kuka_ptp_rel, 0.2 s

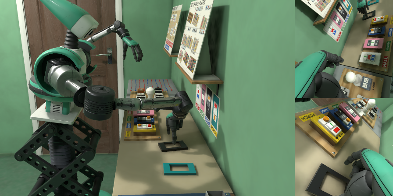R joints 82 54 -82 84 118 -72 -76, 509 -202 48, 0 1 -100, -14 99 1, 55, tips 15 -1 124, 15 94 125, 6 43 75, -10 40 66, -21 39 60. L joints 100 113 -60 124 125 -82 -27, 320 369 302, 2 0 -100, -71 70 -1, 96, tips 15 12 123, 21 -106 124, 4 -106 125, -13 -107 122, -28 -104 102. Torso joints 219. Base. Camera 369 -1270 546, 3 96 -29, 100 -3 0

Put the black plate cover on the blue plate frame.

R: PTP_REL {A1 -0.63, A2 -1.14, A3 0.02, A4 -2.70, A5 0.26, A6 -1.21, A7 -2.22}
R: GRIP(54.3)
